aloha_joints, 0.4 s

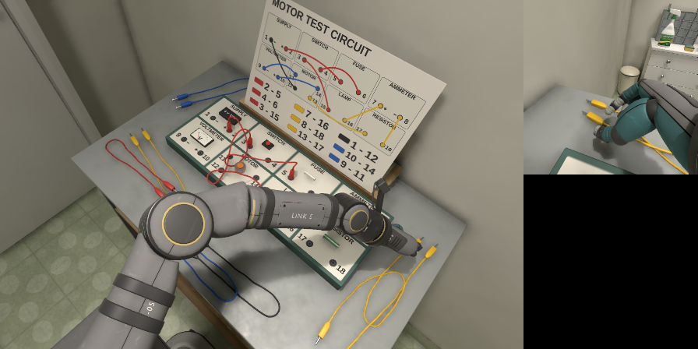R joints -32 77 -62 77 30 20 102, 665 -158 56, 64 -5 -77, -7 -100 1, 13, tips 13 22 104, 13 57 105, 5 37 62. Torso joints 541. Base. Camera 220 -93 744, 42 33 -84, 67 -74 4
[-0.554, 1.351, -1.083, 1.344, 0.516, 0.345, 1.785, 0.16, 0.013, 0.022, 0.104, 0.013, 0.057, 0.105, 0.005, 0.037, 0.062, 0.541, 0.000, 0.000, 0.000]

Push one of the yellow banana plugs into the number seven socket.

[-0.548, 1.574, -1.217, 1.233, 0.593, 0.404, 2.088, 0.16, 0.013, 0.021, 0.104, 0.012, 0.057, 0.106, 0.005, 0.037, 0.061, 0.541, 0.000, 0.000, 0.000]
